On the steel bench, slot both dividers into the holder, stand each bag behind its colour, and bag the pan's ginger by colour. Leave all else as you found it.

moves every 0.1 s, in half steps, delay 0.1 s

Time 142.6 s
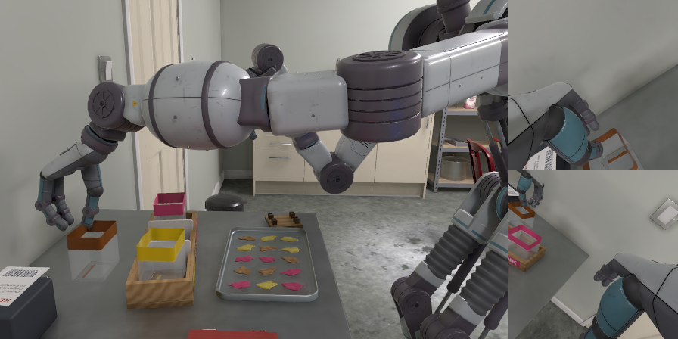C514 R481552548501600500400501490119t521486652i530630654m506630655e566588578 L410575438500600500600500495014t521459653i530424655m505425655e543511396

L499534503t500495500i500507500m500506500
L501526502t500495500i500507500m500505500
L502518499t500495500i500506500m500506500
Lt500495500i500507500m500506500
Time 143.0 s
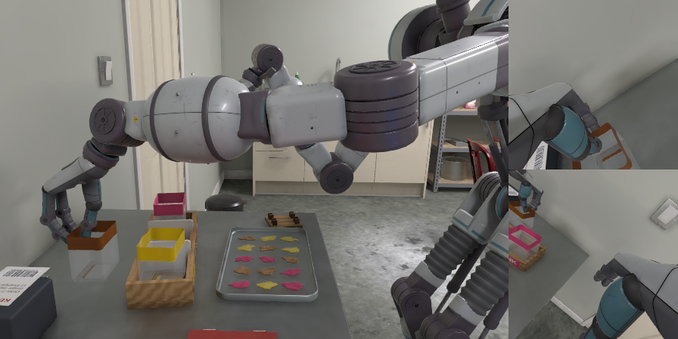C514 R480552548501600500400501490119t521486652i530630654m506630655e566588578 L410581438500600500600500496001t521453653i530432655m505431655e543514397

L499504498t500495500i500506500m500506500
Lt500495500i500507499m500506500
Lt500493499m500505499
Lt500494498i500507498m501502499
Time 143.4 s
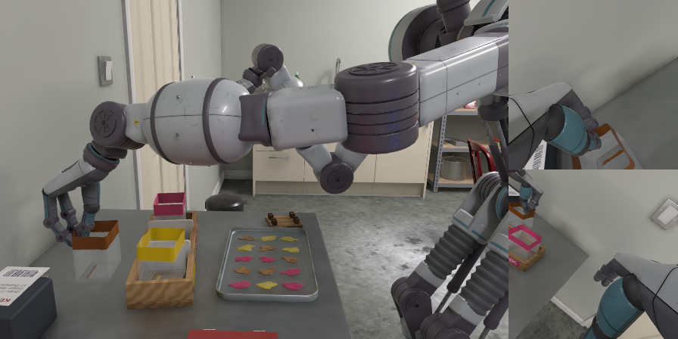C514 R480552548501600500400501490119t521486652i530630654m506630655e566588578 L410581438500600500600500496000t521452654i531435656m506437655e543514397

Lt501491497i499509497m501502498
hold
L500498500m500502499
L500494500
L500484500
L500468500
